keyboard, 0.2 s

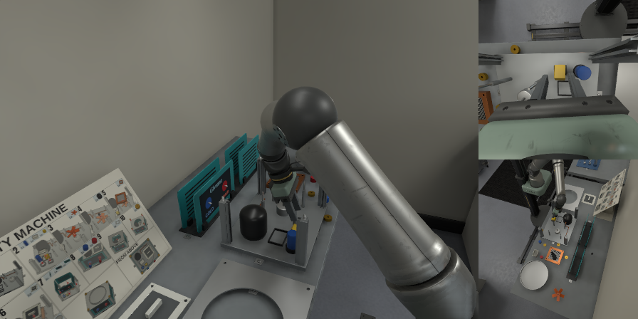R 143 556 752, 32 94 -6, -36 6 -93, 40. Base. Camera 671, -2 44 90, 100 5 0

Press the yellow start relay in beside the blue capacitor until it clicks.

> a1 f11 e1 x1
